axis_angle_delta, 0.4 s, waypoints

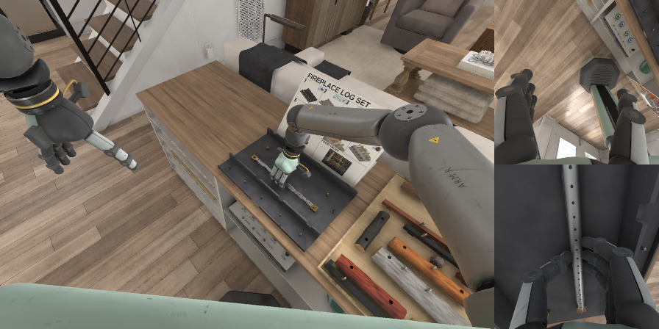R 603 -94 25, -8 8 -99, -73 67 11, 12, tips 0 -15 144, 23 15 146, 0 15 146, -23 15 146. L 376 344 382, 0 0 -100, 0 -100 0, 126, tips 0 76 145, 23 -74 147, 0 -74 147, -23 -74 147. Base. Camera 129 8 733, 60 5 -80, 8 -100 0

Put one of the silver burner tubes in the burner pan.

right position: 0.0 0.0 0.0; rotation: -0.25 -0.97 -0.06 0.4; gripper: 2.1; thumb: 0.0 -0.6 0.0; index: 0.0 0.5 0.0; middle: 0.0 0.5 0.0; ring: 0.0 0.5 0.0
left position: 0.0 0.0 0.0; rotation: 0.52 -0.74 -0.43 0.1
base: 0.0 0.1 0.0
